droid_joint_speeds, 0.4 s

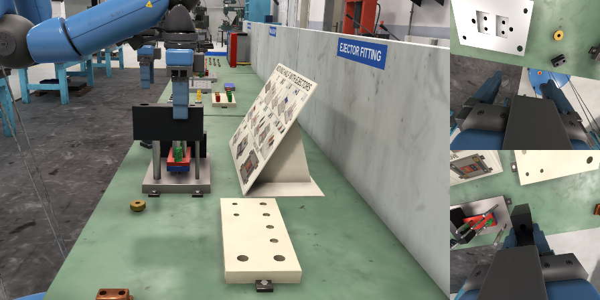R joints -4 19 95 0 -114 4, 540 -186 216, 0 0 -100, 0 -100 0, 34. L joints 29 2 111 0 -113 -29, 395 388 182, 0 0 -100, 0 -100 0, 94. Torso joints 832. Base. Camera 588 -1007 398, 5 95 -31, 100 -4 2

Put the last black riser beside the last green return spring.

[-0.29, 0.08, -0.12, 0.00, 0.04, 0.29, 1.00, 0.00, 0.00, 0.00, 0.00, 0.00, 0.00, 0.00, 0.000, 0.000, 0.000, 0.000]
